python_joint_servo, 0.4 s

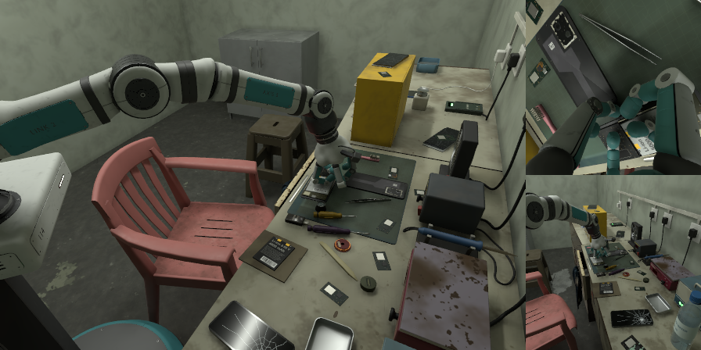R joints -7 72 41 -14 50 -124, 870 48 10, 31 -15 -94, -69 64 -33, 23, tips 0 6 136, 26 -8 108, 16 22 108, -16 22 109, -25 -8 108. Torso joints 670. Camera 468 -590 560, 21 79 -57, 95 -30 -6
arm.servo_j([-0.115, 1.254, 0.719, -0.237, 0.877, -2.171])
arm.gripper.move(0.023)
arm.move_thumb(0.000, 0.006, 0.136)
arm.move_index(0.026, -0.008, 0.108)
arm.move_middle(0.016, 0.022, 0.108)
arm.move_ring(-0.016, 0.022, 0.109)
arm.move_little(-0.025, -0.008, 0.108)
torso.move(0.670)

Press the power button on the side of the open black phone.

arm.servo_j([-0.115, 1.288, 0.702, -0.238, 0.867, -2.167])
arm.gripper.move(0.025)
arm.move_thumb(0.000, 0.010, 0.130)
arm.move_index(0.026, -0.009, 0.108)
arm.move_middle(0.016, 0.022, 0.109)
arm.move_little(-0.026, -0.008, 0.108)
